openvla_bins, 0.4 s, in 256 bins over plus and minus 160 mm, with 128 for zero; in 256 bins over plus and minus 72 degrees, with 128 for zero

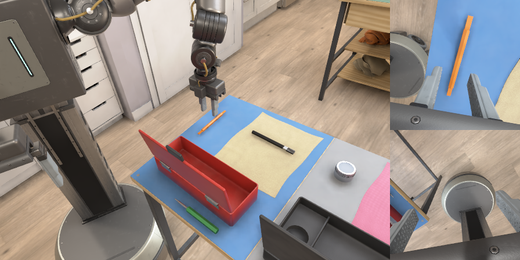R -299 108 475, 11 73 67, -91 35 -23, 110. L 48 -69 928, 11 73 68, 75 38 -54, 37. Base. Camera 1444, -11 -73 -67

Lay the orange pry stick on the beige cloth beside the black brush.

128 128 128 128 128 128 255 132 147 144 128 129 129 87 128 128 128
